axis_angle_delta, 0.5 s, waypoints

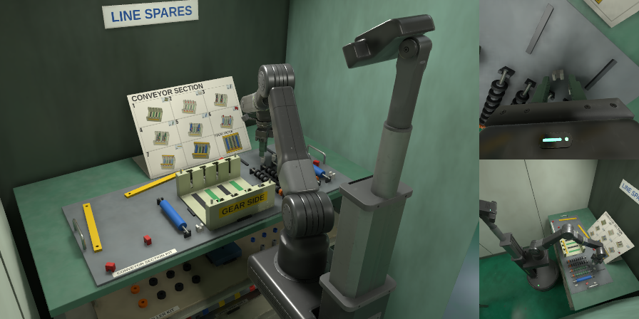R 659 -229 60, -1 0 -100, 69 -72 -1, 36. Base. Camera -639 606 873, 76 -42 -49, -48 -88 1

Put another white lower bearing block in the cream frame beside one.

position: -0.3 0.1 -2.3; rotation: 0.06 -0.28 0.96 1.6
base: 0.0 0.0 0.0
